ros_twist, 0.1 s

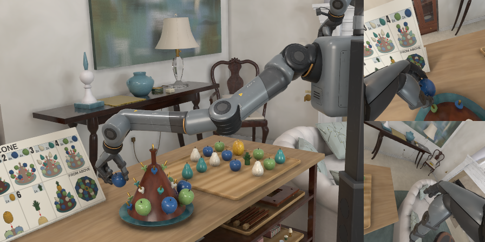R 544 -64 505, 0 0 -100, 100 0 0, 96, tips 17 -13 122, 29 106 123, 6 107 125, -18 107 121. L 123 816 116, 15 -34 -93, -45 -86 25, 43, tips 17 -15 124, 26 -75 124, 6 -75 125, -13 -42 57. Base. Camera -1316 632 645, 97 -3 -23, -4 -100 -4

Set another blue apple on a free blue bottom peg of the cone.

right_twist: {linear: {x: 0.000, y: 0.000, z: 0.000}, angular: {x: 0.00, y: 0.00, z: 0.00}}
right_gripper: {position: 0.096}
right_thumb: {thumb_x: 0.000, thumb_y: 0.000, thumb_z: 0.000}
right_index: {index_x: 0.000, index_y: 0.000, index_z: 0.000}
right_middle: {middle_x: 0.000, middle_y: 0.000, middle_z: 0.000}
right_ring: {ring_x: 0.000, ring_y: 0.000, ring_z: 0.000}
left_twist: {linear: {x: -0.234, y: -0.008, z: 0.028}, angular: {x: -0.17, y: -0.05, z: 0.15}}
left_gripper: {position: 0.029}
left_thumb: {thumb_x: 0.000, thumb_y: 0.000, thumb_z: 0.000}
left_index: {index_x: 0.000, index_y: 0.000, index_z: 0.000}
left_middle: {middle_x: 0.000, middle_y: 0.000, middle_z: 0.000}
left_ring: {ring_x: 0.000, ring_y: 0.000, ring_z: 0.000}
cmd_vel: {linear: {x: 0.000, y: 0.000}, angular: {z: 0.00}}
